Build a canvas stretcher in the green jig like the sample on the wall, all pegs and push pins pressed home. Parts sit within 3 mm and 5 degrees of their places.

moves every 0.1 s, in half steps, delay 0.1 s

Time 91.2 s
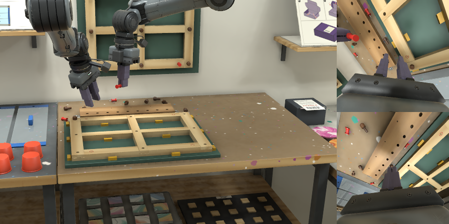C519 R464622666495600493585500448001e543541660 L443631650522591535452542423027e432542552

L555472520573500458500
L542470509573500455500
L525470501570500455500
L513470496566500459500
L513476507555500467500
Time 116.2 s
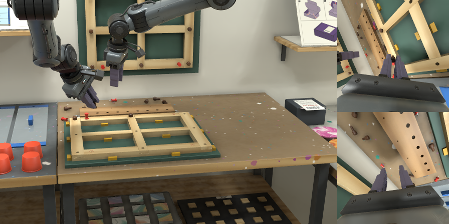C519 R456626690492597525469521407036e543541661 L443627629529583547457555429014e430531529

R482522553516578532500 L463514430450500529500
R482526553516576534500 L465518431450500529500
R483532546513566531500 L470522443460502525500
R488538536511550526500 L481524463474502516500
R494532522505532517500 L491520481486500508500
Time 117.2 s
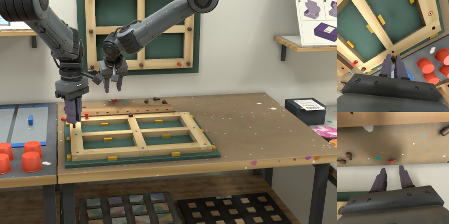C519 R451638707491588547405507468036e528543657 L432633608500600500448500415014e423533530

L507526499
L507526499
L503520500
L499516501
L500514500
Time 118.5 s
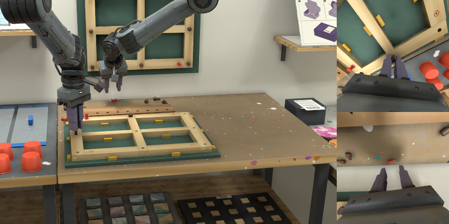C519 R451638707491588547406507468036e528543657 L433639608500600500448500415014e424534533

L501498499
L500502497
L500506497
L500506500
L501508501
hold
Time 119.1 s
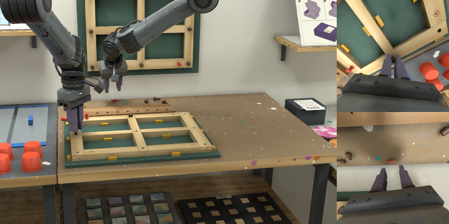C519 R451638707491588547406507468036e528543657 L433639608500600500448500415014e424534533

L500502500
hold
hold
L500506500
L500512500
L500514500
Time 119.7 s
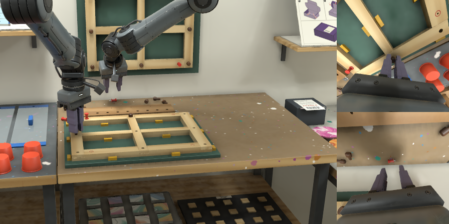C519 R451638707491588547406507468036e528543657 L433641608501600500448500415014e424535533

L500514500500500500513
hold
hold
hold
hold
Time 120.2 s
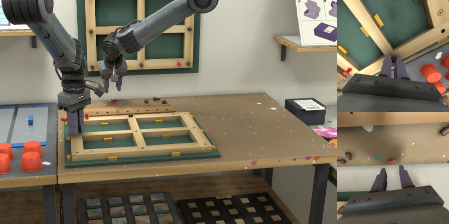C519 R451638707491588547406507468036e528543657 L433642608501600500448500415017e424535534

hold
L499496501
L499482501
L500468503
L508478514
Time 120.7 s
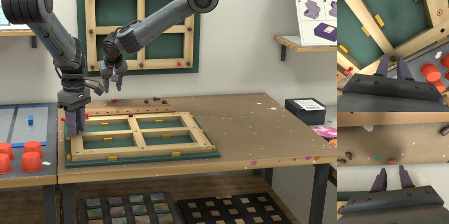C519 R451638707491588547406507468036e528543657 L433640608500600500448500415027e424535534

L518496524
L515510522
L504520507e494508517
L499524499e494506511
L499524499e501506510
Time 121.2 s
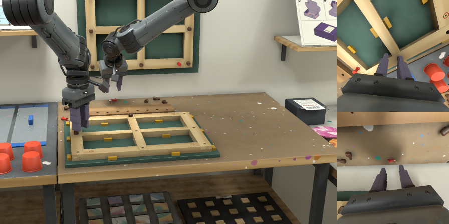C519 R451638707491588547406507468036e528543657 L436640612501600500448500415027e424536537

L499524499e503506509
Le503504506
hold
hold
R503518500496504501500 L497500497
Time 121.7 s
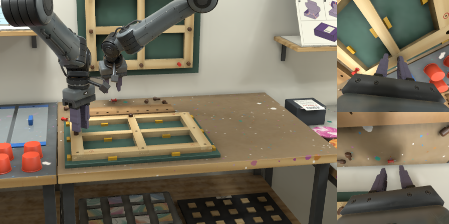C519 R450638707491588547406507468036e528543657 L436641612500600498448499415027e423537538

R506536497491506503500 L497476497
R502538493490506501500 L499456499
R501534499493504501500 L501452501
R498528507 L501472501
R498524510500500500497
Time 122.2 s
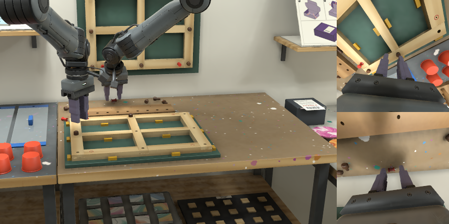C519 R451646706491590542404504472036e523543655 L436632612500600500448500415027e422535534

R498512507
hold
hold
L500500500
R499500499500500500497
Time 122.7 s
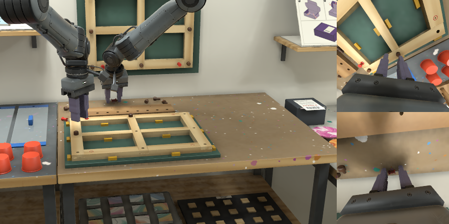C519 R451649708491590542404504472033e520543655 L436632612501600500448500415027e422535533

R500500500
R500500500500500500497
hold
R500500500500500500497
hold
